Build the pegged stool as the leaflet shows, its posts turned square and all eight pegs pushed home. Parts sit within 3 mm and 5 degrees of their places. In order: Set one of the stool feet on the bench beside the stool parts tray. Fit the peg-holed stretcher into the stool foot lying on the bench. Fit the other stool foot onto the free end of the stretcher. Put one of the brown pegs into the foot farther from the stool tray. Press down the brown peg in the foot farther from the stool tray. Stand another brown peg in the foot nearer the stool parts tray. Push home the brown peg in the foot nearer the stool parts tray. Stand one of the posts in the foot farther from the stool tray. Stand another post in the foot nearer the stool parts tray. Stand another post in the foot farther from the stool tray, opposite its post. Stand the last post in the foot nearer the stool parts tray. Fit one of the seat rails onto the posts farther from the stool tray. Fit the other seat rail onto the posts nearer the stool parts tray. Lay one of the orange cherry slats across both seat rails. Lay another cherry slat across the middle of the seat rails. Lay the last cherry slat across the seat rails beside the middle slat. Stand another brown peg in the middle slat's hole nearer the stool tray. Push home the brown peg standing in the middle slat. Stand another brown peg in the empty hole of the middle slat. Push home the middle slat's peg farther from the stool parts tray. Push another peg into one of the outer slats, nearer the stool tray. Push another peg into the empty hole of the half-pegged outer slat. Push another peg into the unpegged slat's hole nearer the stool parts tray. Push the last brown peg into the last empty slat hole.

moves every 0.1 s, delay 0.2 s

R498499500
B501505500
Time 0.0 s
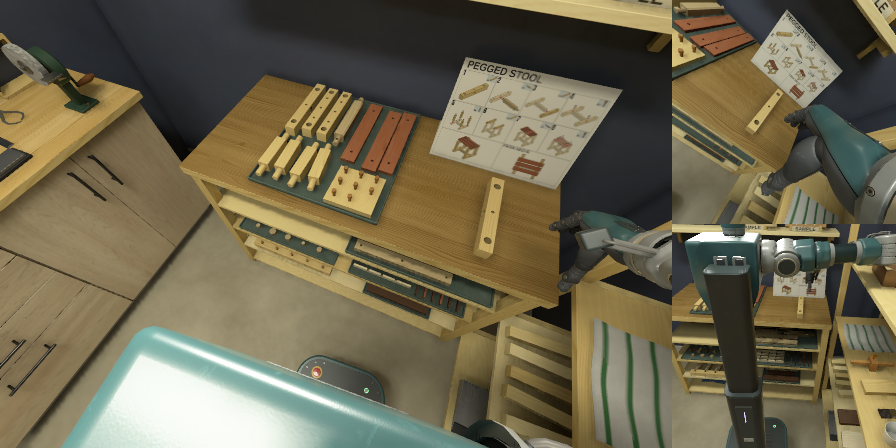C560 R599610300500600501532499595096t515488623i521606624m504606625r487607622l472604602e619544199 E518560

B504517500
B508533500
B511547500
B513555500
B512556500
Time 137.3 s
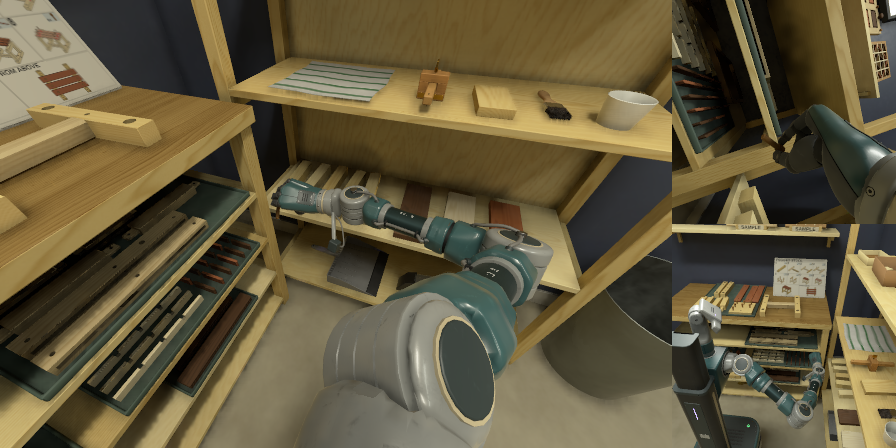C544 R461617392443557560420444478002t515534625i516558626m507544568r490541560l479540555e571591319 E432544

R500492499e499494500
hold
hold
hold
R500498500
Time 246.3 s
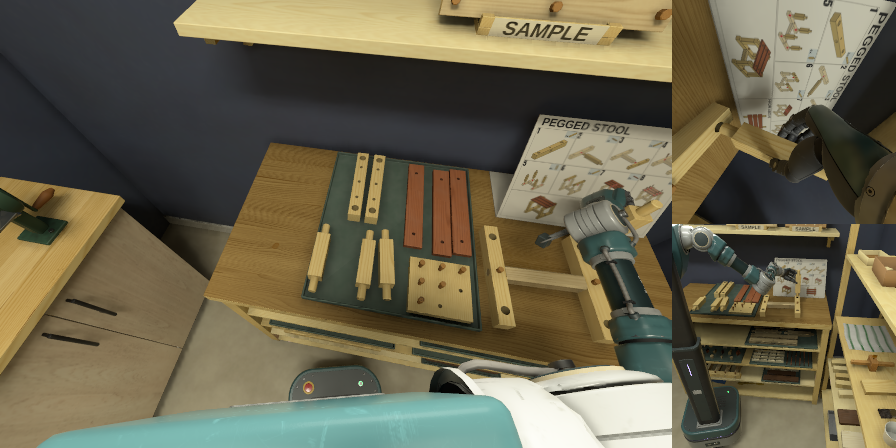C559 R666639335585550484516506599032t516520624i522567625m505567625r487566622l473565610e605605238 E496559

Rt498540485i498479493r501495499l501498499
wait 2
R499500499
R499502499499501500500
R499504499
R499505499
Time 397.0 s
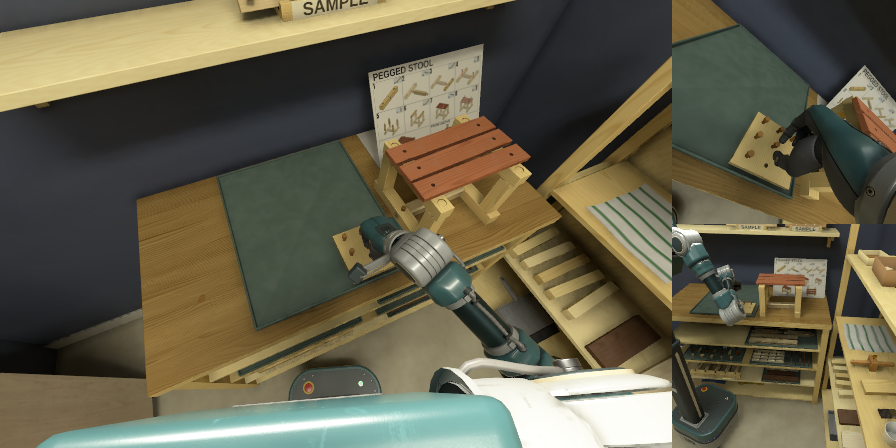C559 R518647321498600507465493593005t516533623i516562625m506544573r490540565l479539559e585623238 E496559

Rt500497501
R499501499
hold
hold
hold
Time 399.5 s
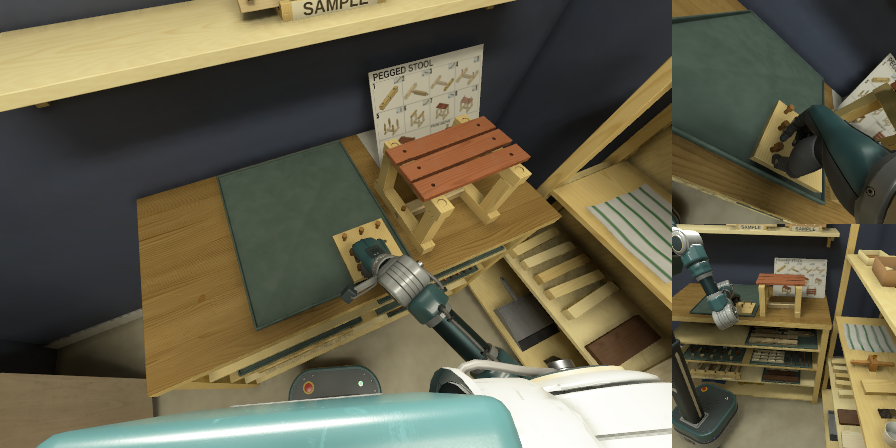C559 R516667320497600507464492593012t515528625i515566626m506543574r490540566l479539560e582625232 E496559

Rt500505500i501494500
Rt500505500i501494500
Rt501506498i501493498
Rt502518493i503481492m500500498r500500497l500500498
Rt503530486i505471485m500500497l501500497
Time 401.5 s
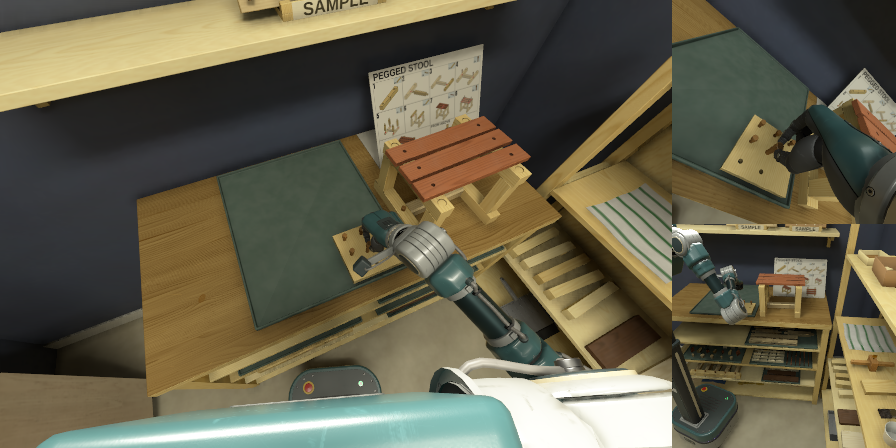C559 R521644327496600509462491592000t515536624i516558626m506545563r490542556l478542551e587622242 E496559

R523456532502498501500
R523456533502498501500
R524457533501498501500
R525459535
R526462536501499500500
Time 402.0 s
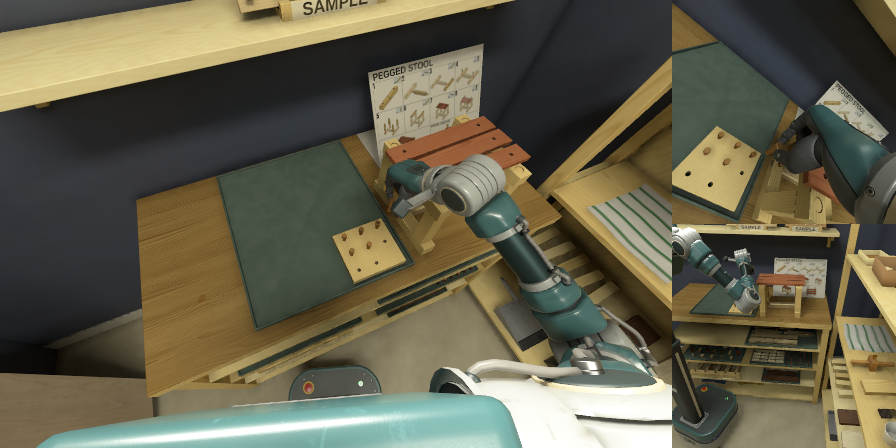C559 R533622344494599511459487590000t515536624i516558626m506545563r490543556l478542551e595612258 E496559

R527471538500500499500
R527481537498501497500
R522494531497502497500
R515503521497502498500
R507506509
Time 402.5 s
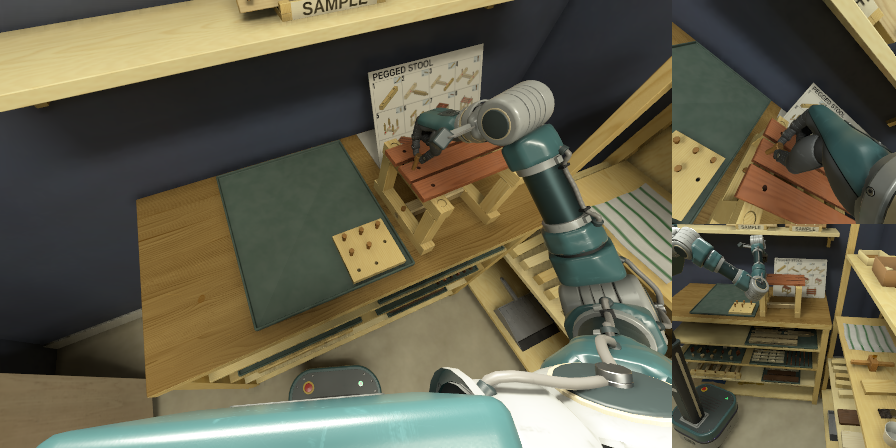C559 R547607362495599509458490590000t515536624i516558626m506545563r490543556l478542551e597602273 E496559

hold
R499500498
hold
hold
R500502499500500499500
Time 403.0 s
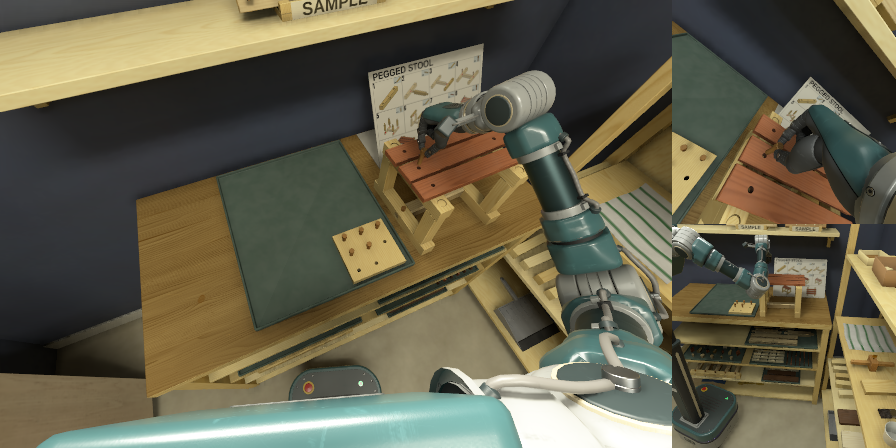C559 R550609366496600507459492591000t515536624i516558626m506545563r490543556l478542551e597601276 E496559

R500503498
R501504497499500500500
R500503498t506532485
R500502498
hold
hold
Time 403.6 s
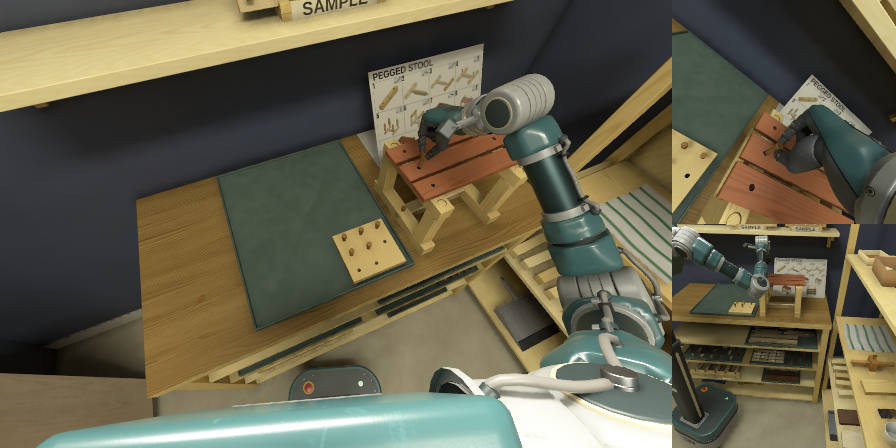C559 R551610365497600506459493591001t515536624i516558626m506545563r490543556l478542551e597601275 E496559

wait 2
R499501499500500499500
R499503499
R499504499
R499505499
R499505499
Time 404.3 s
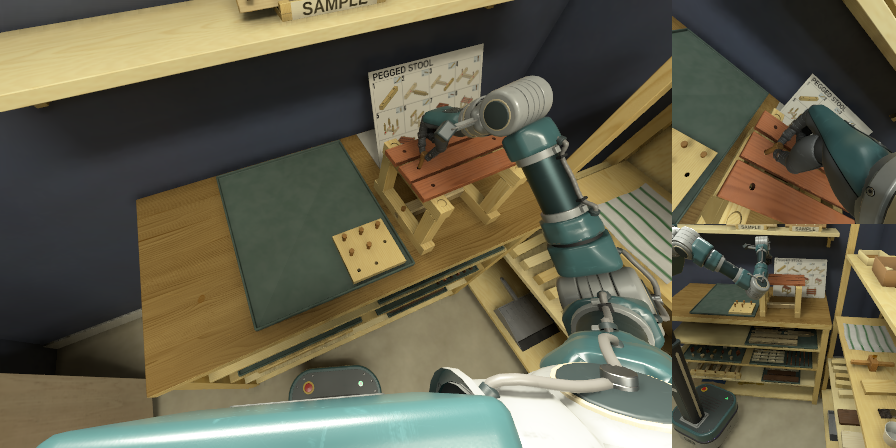C559 R551611365497600506459493591001t516536624i516557626m506545563r490543556l478542551e597601275 E496559

R499504499
hold
hold
hold
hold
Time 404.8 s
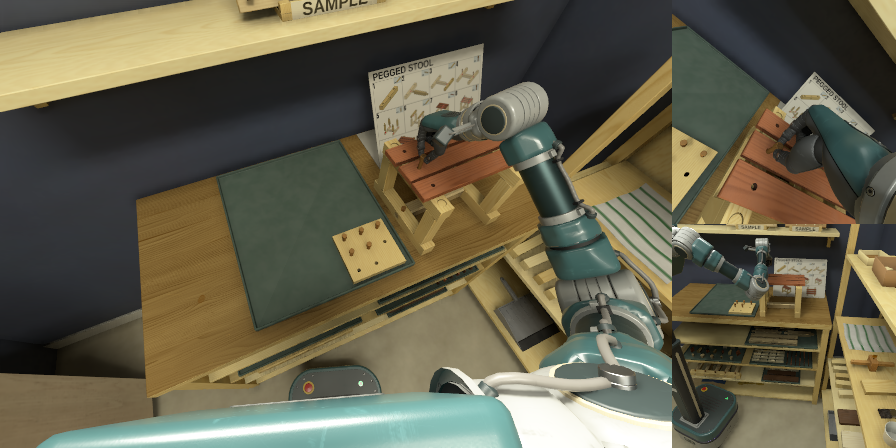C559 R551614365497600506459493591001t516536624i516557626m506545563r490543556l478542551e597602274 E496559

hold
R498499498
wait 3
R498499499
hold
R498499499
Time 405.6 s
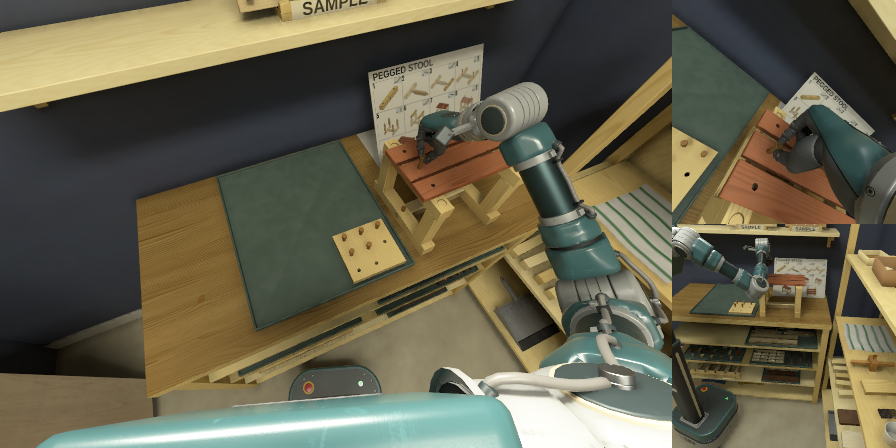C559 R551613365497600506459493591001t516536624i516557626m506545563r490543556l478542551e597602274 E496559

R498499499
hold
hold
hold
R498499499
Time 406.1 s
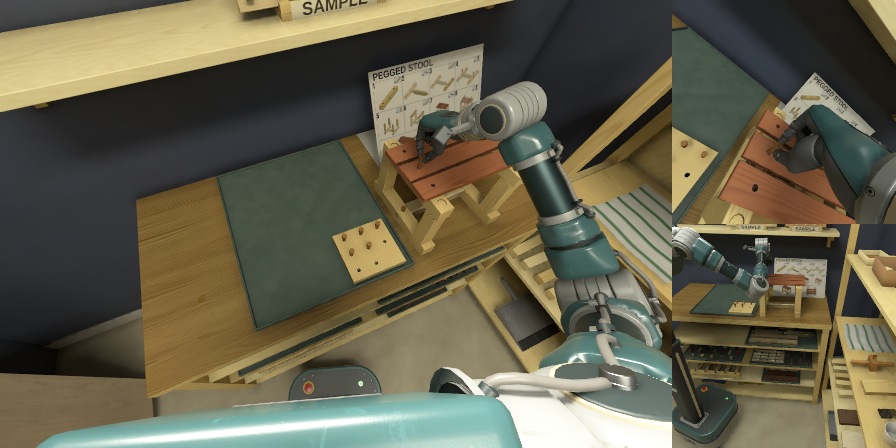C559 R550613365497600506459493591001t516536624i516557626m506545563r490543556l478542551e596602275 E496559

hold
R497499499
R498500499
hold
hold
R499499499
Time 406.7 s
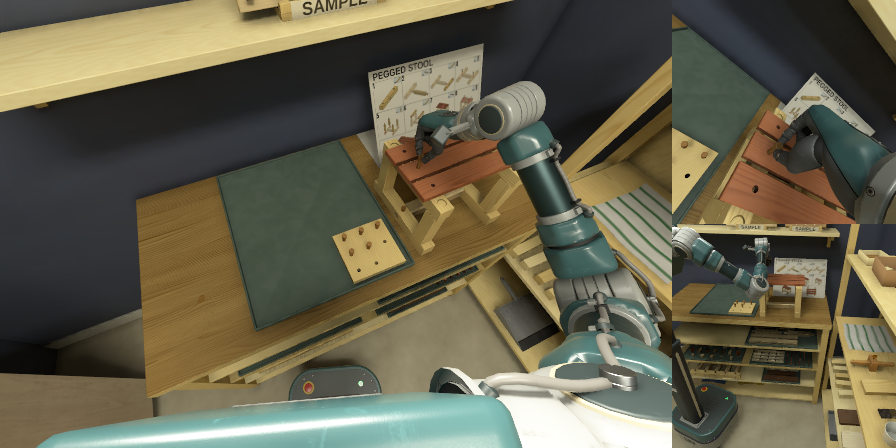C559 R550613366497600506459493591001t516536624i516557626m506545563r490543556l478542551e596602275 E496559

hold
hold
hold
R499501499
R499504499
R499506498
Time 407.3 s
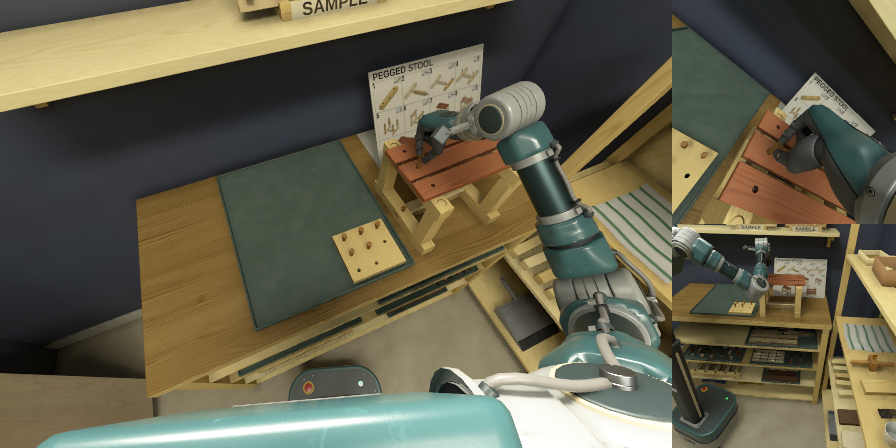C559 R550613366497600506459494591001t516536624i516557626m506545563r490543556l478542551e596602275 E496559

R498506498
R498505499
R499505499
hold
hold
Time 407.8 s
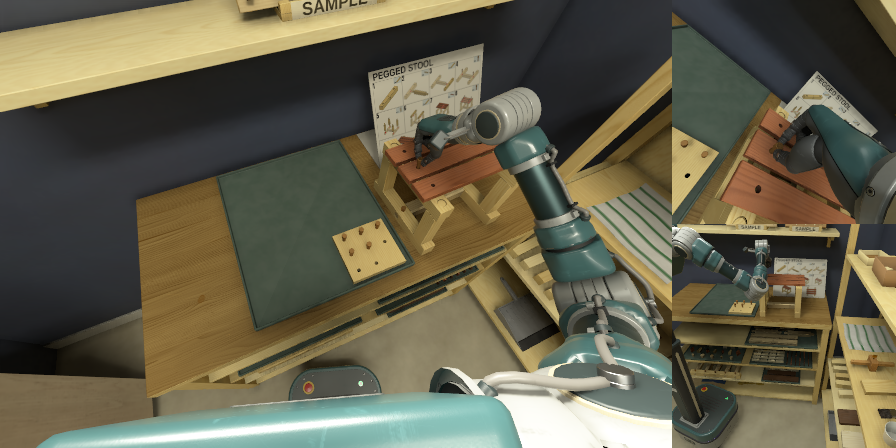C559 R550616366497600506459493591001t516536624i516557626m506545563r490543556l478542551e596603274 E496559

hold
R498500499
R498499499t503525490i504475488
Rt501509497i501491497
Rt500499500i500501500
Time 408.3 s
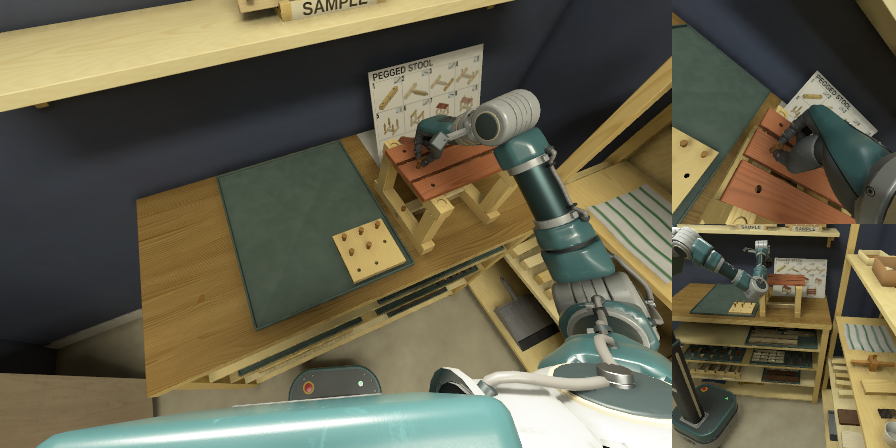C559 R550616366497600506459493591001t516536624i516557626m506545563r490543556l478542551e596603274 E496559

Rt500499500
Rt500498500i500501500
Ri500502500
Rt500495500i499505500m500500502r500499501l500499501
Rm500501504r500499502l500500503
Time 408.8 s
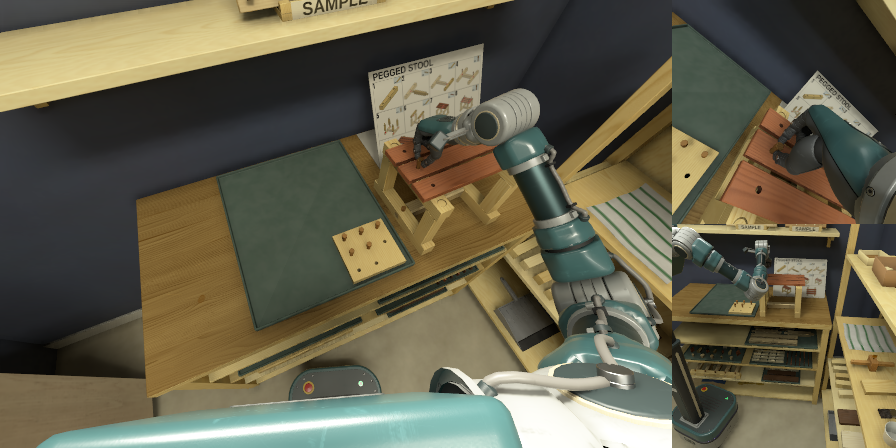C559 R550616366497600506459494591005t515533624i516560626m506545563r490543556l478542551e596603274 E496559

Rt500497500m500500505r500498506l500499504
Rm500497505r500499504l501497504
R499498498m500498505r500499507l501498505
R499495499m500500505
R499492499
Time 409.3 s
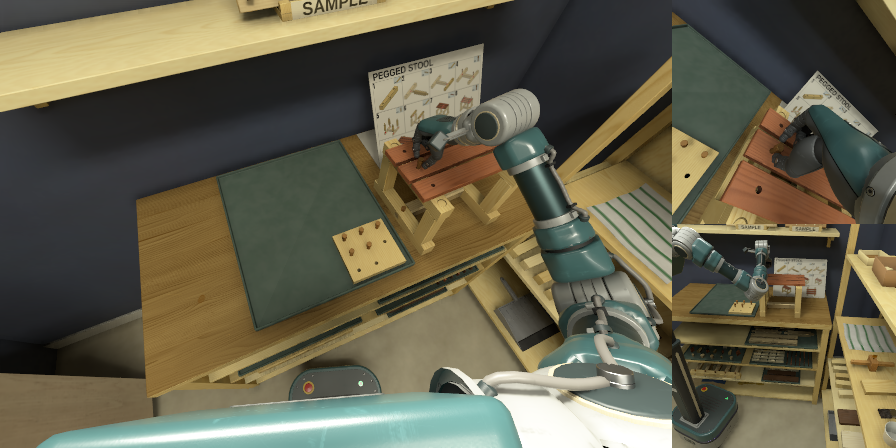C559 R550616366497600506459493591011t515529624i516565626m507543569r490541561l478539556e596603274 E496559

R499490499t500501500m500500502r500500502l501500502
R499490498m500500502e498499504
R499490499
R498491499
R499494499
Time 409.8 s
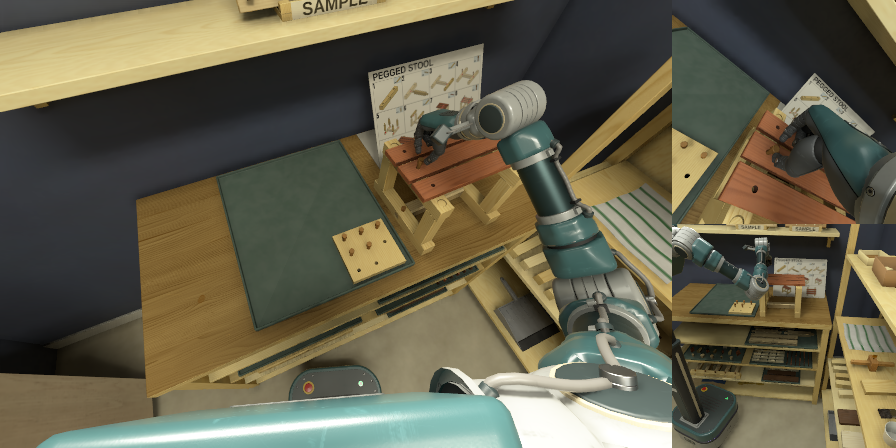C559 R550613366497600506459493591010t515529624i515565626m507543574r490541566l479539560e596602275 E496559

R499497498
hold
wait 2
Rt504501500i500502500m500500501
Rt527514497i499525500m499502517r500499504l500500501
Rt546532485i501550492m497527544r499509534l499500514
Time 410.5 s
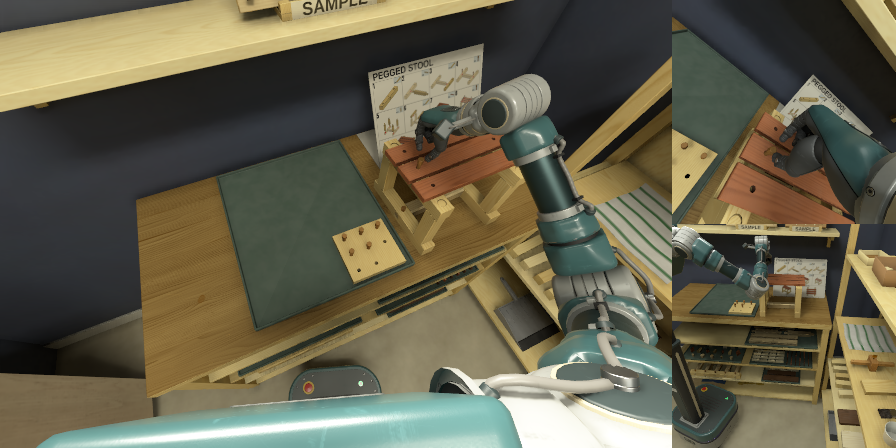C559 R550611366497600506459493591010t515530624i515565626m507544574r490541566l479539560e596602276 E496559

Rt546549469i505566477m495579544r494551554l492520539
Rt521556457i509551474m495605509r493595532l483563537
Rt496546462i509528480m501581484r494590502l479578513
Rt487528477i507511490r497556478l486560490
Rt492509493i502501500m503507494l496521489
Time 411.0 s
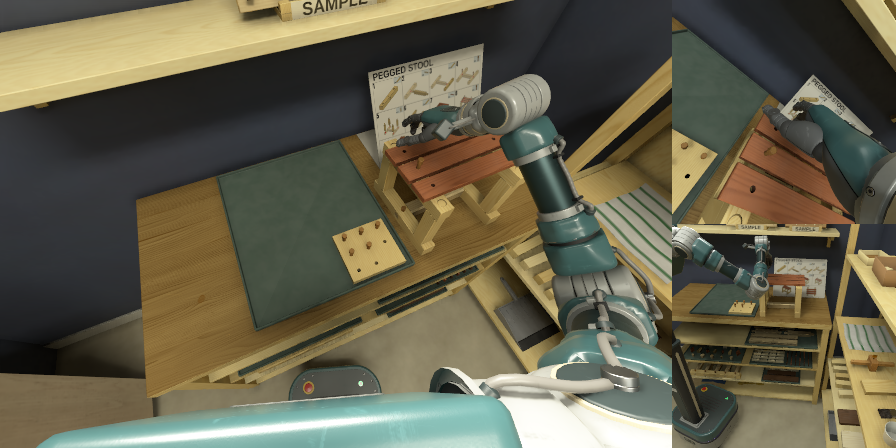C559 R550611366497600506459493591034t569585589i521635605m501633618r484609620l467576605e596602276 E496559

Rt497494506i495477518m500481514r500498501l500505496
Rt494478513i491444529m500432519r502457519l503481511
Rt484465512i493418521m501401488r505412503l511445509
Rt472456502i497434508m502418458r507411465l517425480
Rt471462494m502460455r506444450l514444461
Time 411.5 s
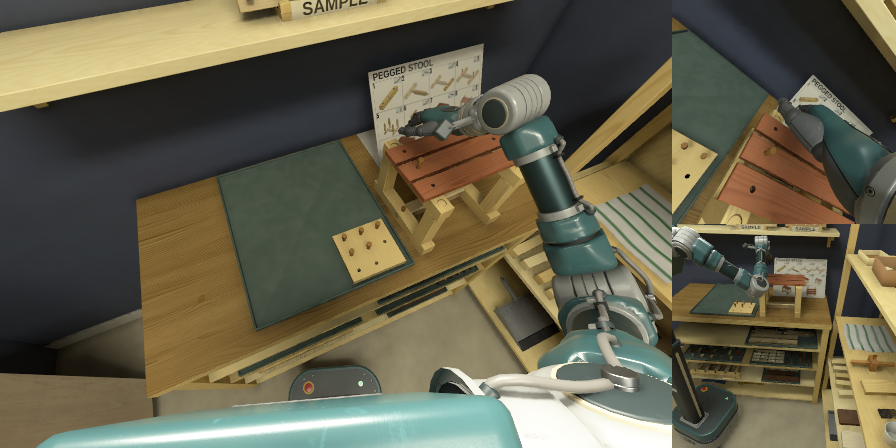C559 R550611366497600506459493591001t554589585i518605624m504605625r484615616l461606598e596602276 E496559

Rt481476494m501491477l509479462
Rt489488498i500498499m501498493l504498482
Rt497497499i500497499m500500495r500500494l501500493
R499499499501500501500t498498499i500496499
R499499498504500504500
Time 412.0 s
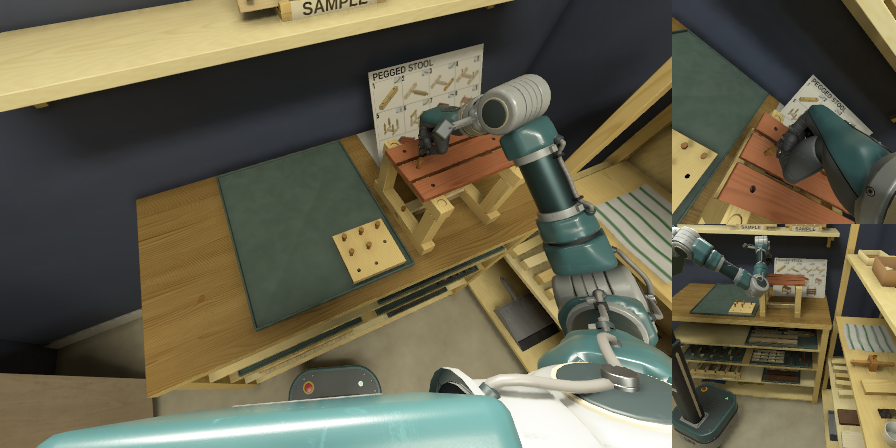C559 R550611366497600506459493591000t523545583i517552626m506543578r490540570l478539562e596602276 E496559

R500500497506500506500t499499498i500499500
R501500496508500507500i500499500
R502499496509500507500t499500499
R501500497509500508500
R501501497509499508500
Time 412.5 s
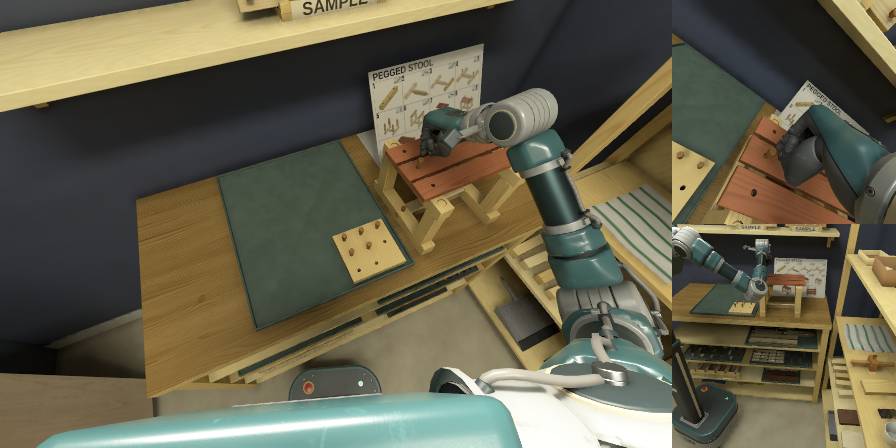C559 R550611365489598515460482590000t522544581i517548625m506544574r490540566l477539560e597604271 E496559

R500504498507499507500
R500506498505500504500
R499508498
R498509498
R499510499500500500500
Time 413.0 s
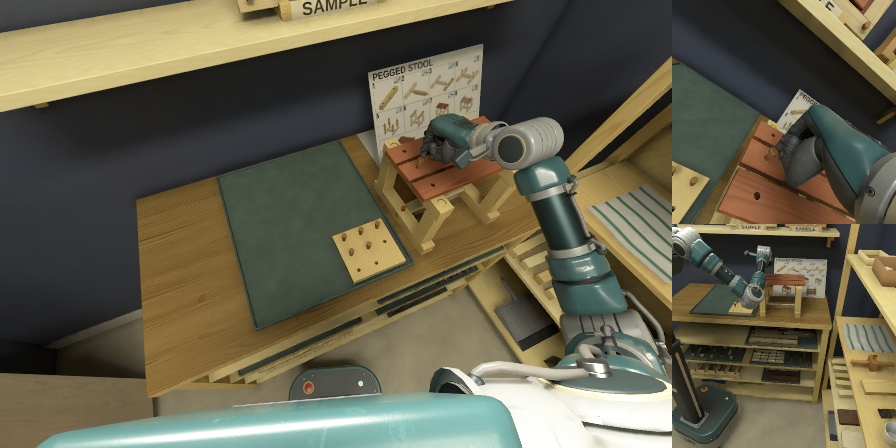C559 R551612365479594526462467587000t521544580i517548624m506544574r490540566l477539560e597608262 E496559

R499507499
R499503499
hold
hold
R499504498
